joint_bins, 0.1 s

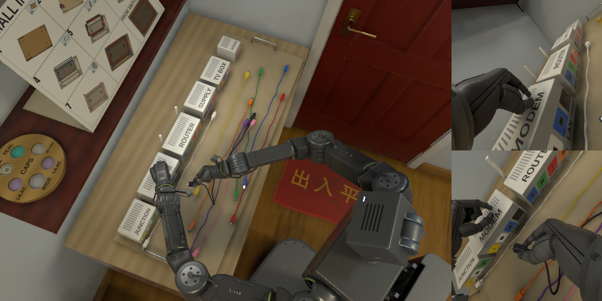R joints 54 19 -72 81 -137 45 -46, 595 68 89, 17 91 -38, 63 -39 -67, 3, tips 13 28 105, 13 49 106, 5 38 53, -9 36 47, -18 35 43. L joints 73 29 -97 61 63 -4 21, 716 106 106, 41 -25 -88, -74 47 -48, 0, tips 13 -34 102, 13 -51 106, 5 -37 63, -8 -34 55, -18 -33 50. Torso joints 766. Base. Camera 238 367 1397, 25 -33 -91, -76 -65 3

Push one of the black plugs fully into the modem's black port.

128 125 131 124 125 134 138 0 128 129 127 129 126 127 128 128 128 128 128 128 128 128 128 129 127 125 127 130 129 128 18 128 129 129 128 128 128 128 128 128 128 128 128 128 128 128 128 128 128 128
